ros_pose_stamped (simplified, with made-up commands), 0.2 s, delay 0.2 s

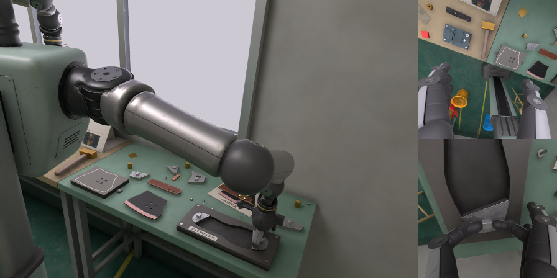R 226 -643 31, 9 -3 -100, 96 -27 9, 16, tips 0 -18 129, 23 78 145, 0 16 131, -23 78 145. L 446 190 395, 0 0 -100, 0 -100 0, 126, tips 0 76 145, 23 -74 147, 0 -74 147, -23 -74 147. Base. Camera -495 -558 701, 90 14 -42, 19 -98 8
right_pose: {position: {x: 0.2259, y: -0.6427, z: 0.0305}, orientation: {x: 0.798, y: 0.601, z: 0.025, w: 0.037}}
right_gripper: {position: 0.0160}
right_thumb: {thumb_x: 0.0000, thumb_y: -0.0178, thumb_z: 0.1285}
right_index: {index_x: 0.0230, index_y: 0.0779, index_z: 0.1453}
right_middle: {middle_x: 0.0000, middle_y: 0.0160, middle_z: 0.1307}
right_ring: {ring_x: -0.0230, ring_y: 0.0779, ring_z: 0.1453}
left_pose: {position: {x: 0.4462, y: 0.1903, z: 0.3949}, orientation: {x: -1.000, y: 0.000, z: 0.001, w: 0.000}}
left_gripper: {position: 0.1261}
left_thumb: {thumb_x: 0.0000, thumb_y: 0.0757, thumb_z: 0.1449}
left_index: {index_x: 0.0230, index_y: -0.0740, index_z: 0.1466}
left_middle: {middle_x: 0.0000, middle_y: -0.0740, middle_z: 0.1466}
left_ring: {ring_x: -0.0230, ring_y: -0.0740, ring_z: 0.1466}
base: {forward: 0.0000, left: 0.0000, turn_left: 0.000}

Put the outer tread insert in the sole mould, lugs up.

right_pose: {position: {x: 0.2259, y: -0.6425, z: 0.0314}, orientation: {x: 0.798, y: 0.601, z: 0.026, w: 0.037}}
right_gripper: {position: 0.0207}
right_thumb: {thumb_x: 0.0000, thumb_y: -0.0203, thumb_z: 0.1285}
right_index: {index_x: 0.0230, index_y: 0.0894, index_z: 0.1388}
right_middle: {middle_x: 0.0000, middle_y: 0.0177, middle_z: 0.1308}
right_ring: {ring_x: -0.0230, ring_y: 0.0894, ring_z: 0.1388}
left_pose: {position: {x: 0.4461, y: 0.1904, z: 0.3950}, orientation: {x: -1.000, y: 0.000, z: 0.001, w: 0.000}}
base: {forward: 0.0000, left: 0.0000, turn_left: 0.001}
